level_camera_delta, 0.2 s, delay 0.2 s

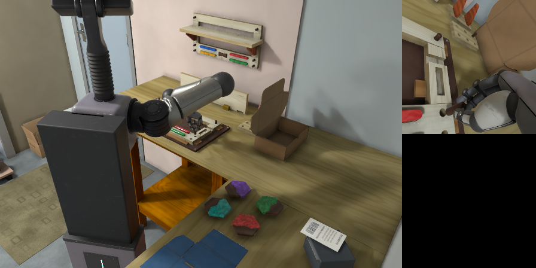R -21 771 1291, 6 100 1, 99 -6 9, 2, tips 13 31 104, 20 48 105, 5 43 105, -9 36 47. Base. Camera 1728, 0 53 85, 100 -1 0

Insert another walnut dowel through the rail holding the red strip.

R500506500505501499498t499510497i498492497m500498499r500500500 B500500500
